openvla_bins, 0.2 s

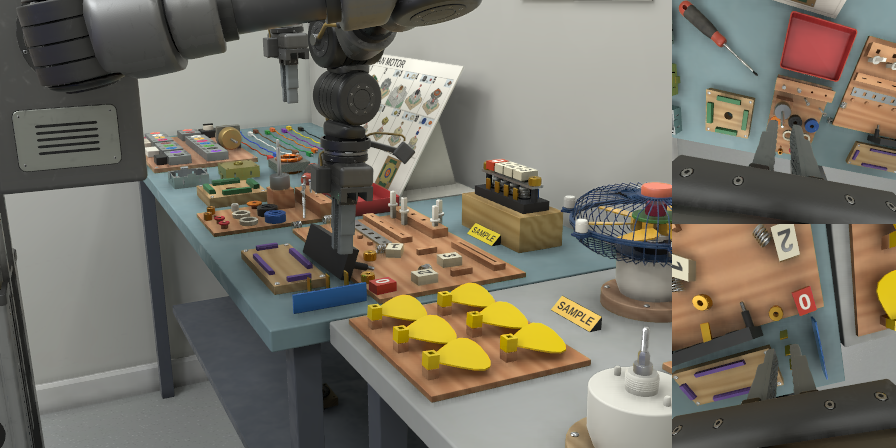R 9 27 1151, -3 97 26, 31 25 -92, 17. L -89 -248 1562, 3 96 28, 37 25 -89, 17. Base. Camera 1274, -3 -96 -28

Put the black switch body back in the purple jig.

128 116 134 107 164 166 56 128 128 128 128 128 128 39 128 128 128
